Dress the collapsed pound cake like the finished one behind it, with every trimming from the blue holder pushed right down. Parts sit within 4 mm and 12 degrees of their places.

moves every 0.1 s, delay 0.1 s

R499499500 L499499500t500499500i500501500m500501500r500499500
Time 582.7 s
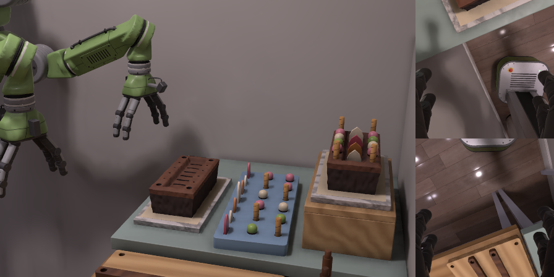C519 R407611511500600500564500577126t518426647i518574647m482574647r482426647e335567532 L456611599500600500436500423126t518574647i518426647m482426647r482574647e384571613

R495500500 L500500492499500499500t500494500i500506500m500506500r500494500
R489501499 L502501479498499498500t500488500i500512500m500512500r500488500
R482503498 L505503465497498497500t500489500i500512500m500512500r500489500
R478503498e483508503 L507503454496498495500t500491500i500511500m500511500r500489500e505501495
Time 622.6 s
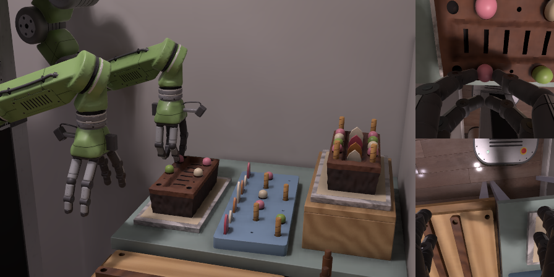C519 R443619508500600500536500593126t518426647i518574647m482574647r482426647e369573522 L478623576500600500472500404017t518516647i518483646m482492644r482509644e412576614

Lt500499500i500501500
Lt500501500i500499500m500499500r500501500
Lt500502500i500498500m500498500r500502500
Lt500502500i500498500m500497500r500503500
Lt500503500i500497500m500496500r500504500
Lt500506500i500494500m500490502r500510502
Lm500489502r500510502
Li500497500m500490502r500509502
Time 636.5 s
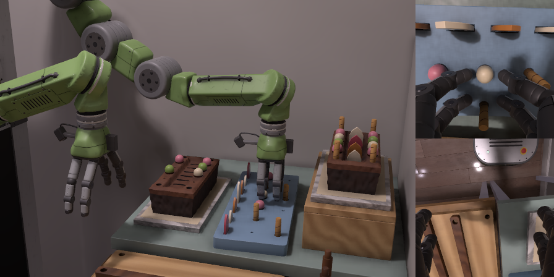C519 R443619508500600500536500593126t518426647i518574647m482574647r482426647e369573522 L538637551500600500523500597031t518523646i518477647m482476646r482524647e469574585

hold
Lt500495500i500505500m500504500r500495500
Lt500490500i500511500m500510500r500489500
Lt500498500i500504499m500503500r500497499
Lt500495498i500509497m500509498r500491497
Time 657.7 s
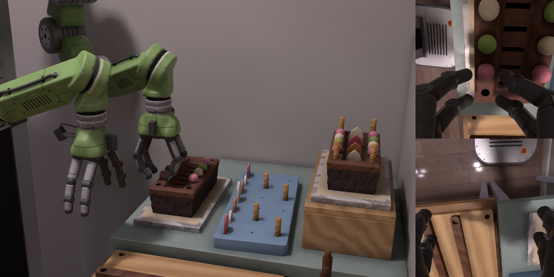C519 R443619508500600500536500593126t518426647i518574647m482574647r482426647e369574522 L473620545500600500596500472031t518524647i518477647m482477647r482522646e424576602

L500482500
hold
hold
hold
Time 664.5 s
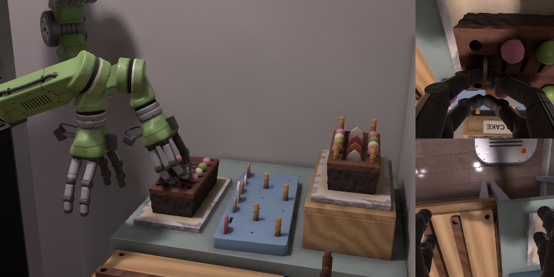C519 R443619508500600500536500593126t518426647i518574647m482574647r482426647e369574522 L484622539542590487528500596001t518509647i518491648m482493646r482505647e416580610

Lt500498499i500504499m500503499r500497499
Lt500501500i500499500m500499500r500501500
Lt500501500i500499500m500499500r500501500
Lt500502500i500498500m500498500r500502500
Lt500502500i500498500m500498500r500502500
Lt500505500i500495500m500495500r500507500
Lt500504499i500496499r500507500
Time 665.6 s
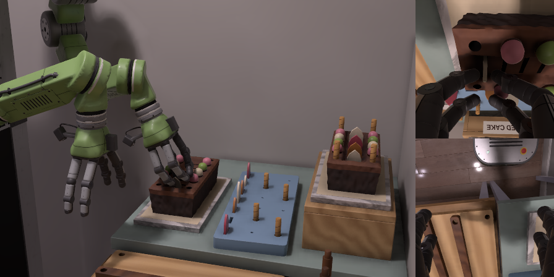C519 R443619508500600500536500593126t518426647i518574647m482574647r482426647e369574522 L484622539542590487528500596013t518515646i518486647m482486647r482514647e416580610

L500482500500499501500
L504482499500493504500
L508489497501485507500
L513496494502478511500
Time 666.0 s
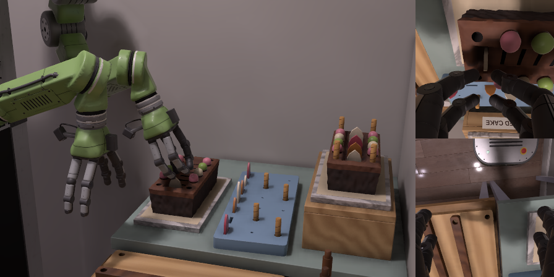C519 R443619508500600500536500593126t518426647i518574647m482574647r482426647e369574522 L485617539541591489525501597013t518515646i518486647m482486647r482514647e417578608

L516500492501473513500
L519502492499470515500
L520503493498469515500
L521504495496468515500
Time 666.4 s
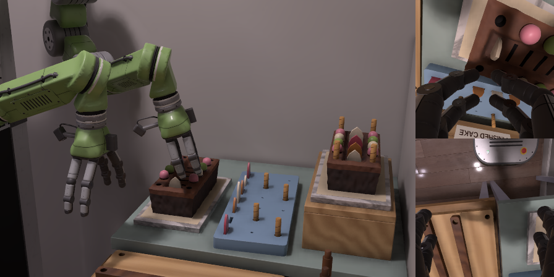C519 R443619507500600500536500593126t518426647i518574647m482574647r482426647e369574522 L491617536525597502489501599013t518515646i518486647m482486647r482514647e428571595

L522506495494468515500
L523506496492468514500
L523506496490467513500
L523506498489468512500
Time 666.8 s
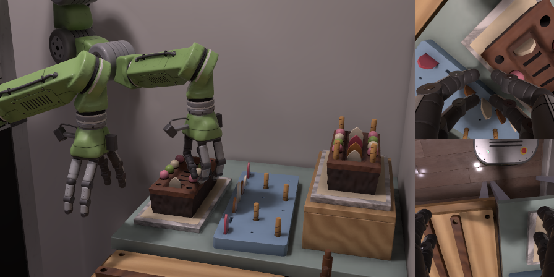C519 R443619507500600500536500593126t518426647i518574647m482574647r482426647e369574522 L500619534502600501446500584013t518515646i518485647m482486647r482514647e442563586

L522506498488468511500
L522506499487469508500
L520506500487471506500e510507511
L517505501488475504500
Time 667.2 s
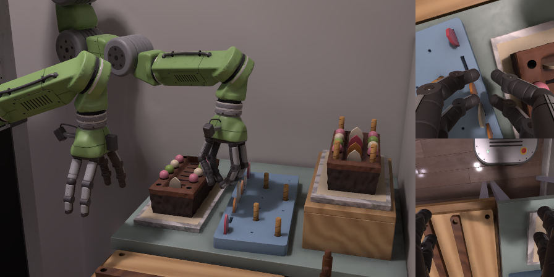C519 R443619507500600500536500593126t518426647i518574647m482574647r482426647e369574522 L509622532490598483414499551013t518515646i518485647m482486647r482514647e452560586

L513504501490479503500
L508502500494487501500
L502501500497495500500
hold
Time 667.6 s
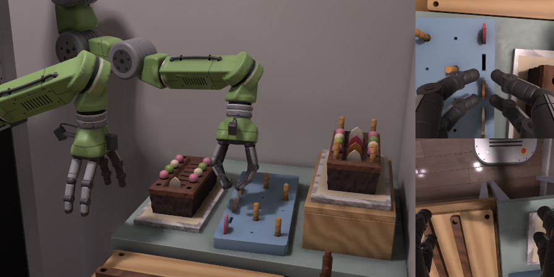C519 R443619508500600500536500593126t518426647i518574647m482574647r482426647e369574522 L515624532492594467403500523013t518515646i518485647m482486647r482514647e453563590

hold
L499511500
L499522500
L499523500
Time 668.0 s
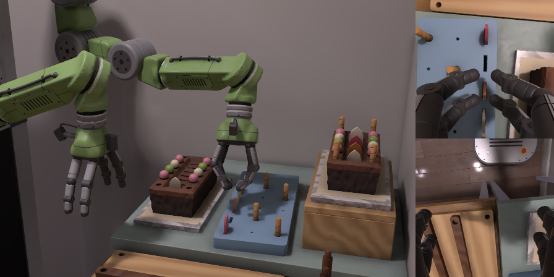C519 R443619508500600500536500593126t518426647i518574647m482574647r482426647e369574522 L515625531493594466403500523013t518515646i518485647m482486647r482514647e453564590

L500515500
L499507501
hold
hold
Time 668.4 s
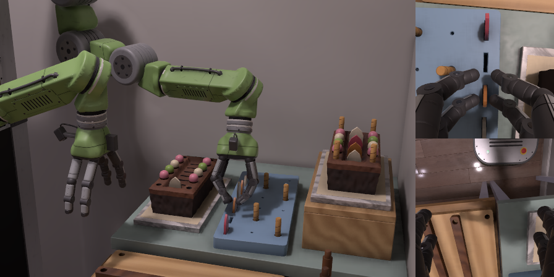C519 R443619508500600500536500593126t518426647i518574647m482574647r482426647e369574522 L515632531492594466403500523013t518515646i518485647m482486647r482514647e453566590

hold
Lt500496500i500505500m500505500r500494500
hold
Lt500496500i500505500m500505500r500494500
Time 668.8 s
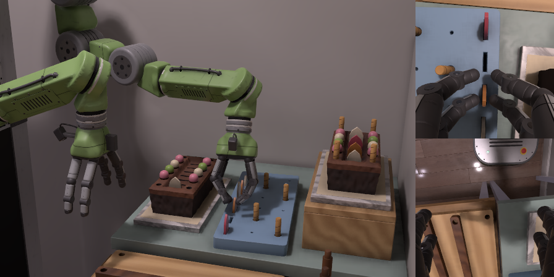C519 R443619508500600500536500593126t518426647i518574647m482574647r482426647e369574522 L515632531493594466403500523009t518513646i518487647m482488647r482512647e453566590

Lt500496500i500506500m500505500r500494500
Lt500496501i500506500m500501500r500499500
Lt500496500r500499499
L499494500500501500500t500499500i500502499m500504499r500495498
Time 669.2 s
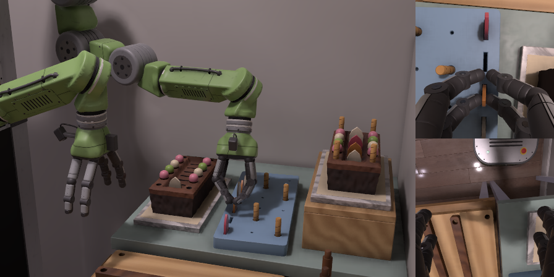C519 R443619508500600500536500593126t518426647i518574647m482574647r482426647e369574522 L515632531493594466403500523000t518508647i518493647m482490647r482509648e453566590

L500483500t500497497i500507496m500509496r500490496
L498473500500498500500t500493496i500511494m500514494r500485494
L492469501500491501500t500496498i500507497m500510496r500490496
L485468501500483501500t500498499i500504498m500507497r500493497
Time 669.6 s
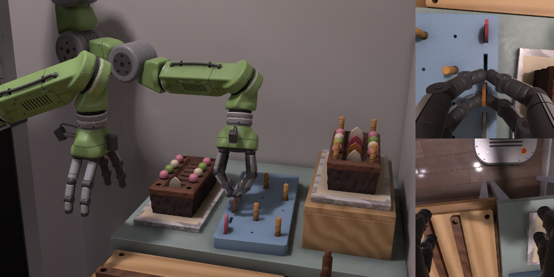C519 R443619508500600500536500593126t518426647i518574647m482574647r482426647e369574522 L515627531493594467402500522000t518507646i518495646m482491647r482507647e453564590

L480469502500476501500
Re501499500 L476470503500471501500t500498499i500503498e469504511
L473472503500467502500t500498499
L471476505500465502500
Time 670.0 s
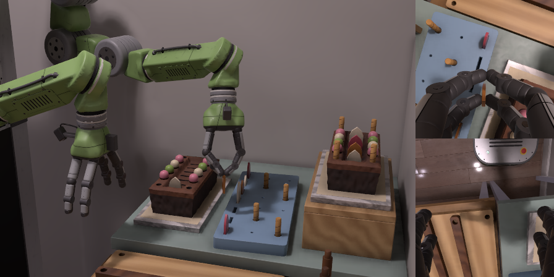C519 R443619508500600500536500593126t518426647i518574647m482574647r482426647e369574522 L508614532503594466400499491000t518508646i518495646m482491647r482507647e442563595

L470480507500464502500
L470486511501464502500
L470493514501463501500
L473501516501464501500
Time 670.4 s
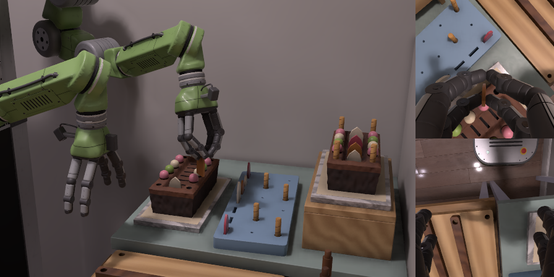C519 R443619508500600500536500593126t518426647i518574647m482574647r482426647e369574522 L497605535517594471418498443000t518508646i518495646m482491647r482507647e428565601

L476509518500465500500
L482514519501468499500
L489519518501472499500
L496519513501480499500
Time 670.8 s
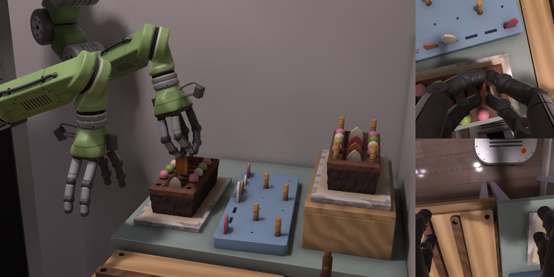C519 R443619508500600500536500593126t518426647i518574647m482574647r482426647e369574522 L488608542529594483454498411000t518508646i518495646m482491647r482507647e419568608

L499515506501490499500
L500509502
L499504500
Lt500497499i500504499
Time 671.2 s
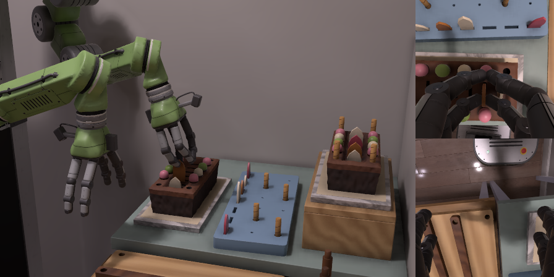C519 R443619508500600500536500593126t518426647i518574647m482574647r482426647e369574522 L487614546533594490472500404000t518508646i518495646m482491647r482507647e417569609

hold
hold
L499500500
L500502499t500498499e501504499
Re500500500 L500504500e501507498
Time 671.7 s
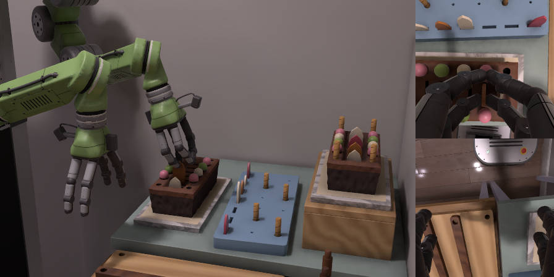C519 R443619508500600500536500593126t518426647i518574647m482574647r482426647e369574522 L487614546533594490471500404000t518507646i518495646m482491647r482507647e417570609

L500505500
L499507501
L499509500
L499510501
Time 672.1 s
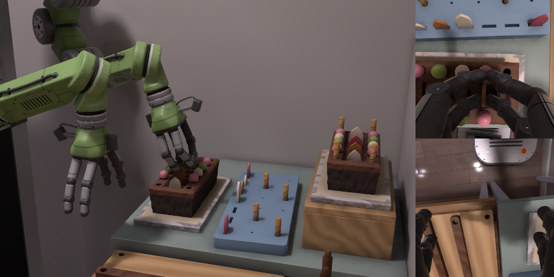C519 R443619508500600500536500593126t518426647i518574647m482574647r482426647e369574522 L487617545533594490471500404000t518508646i518495646m482491647r482507647e417572609

L499509500
hold
L499501500
Lt500498499
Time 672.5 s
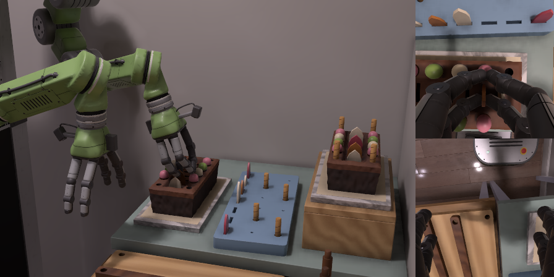C519 R443619508500600500536500593126t518426647i518574647m482574647r482426647e369574522 L487620545533594490471500404000t518508646i518495646m482491647r482507647e417573609

hold
Li500503498
Lt500500499i500500499m500504498r500496498
Lt500504500i500494500m500499499r500502499
Lt500506501i500491501m500496500r500506500
Lm500495500r500507500
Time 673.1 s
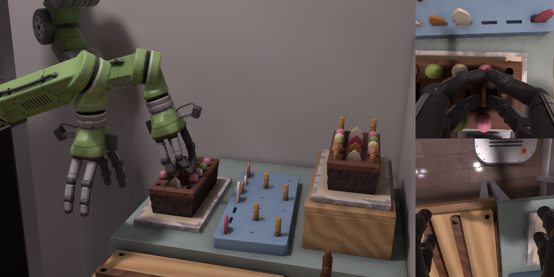C519 R443619508500600500536500593126t518426647i518574647m482574647r482426647e369574522 L487620545533594490471500404002t518510646i518492646m482490646r482509646e417573609

hold
Lm500498500
L500498501r500501500
L500496501
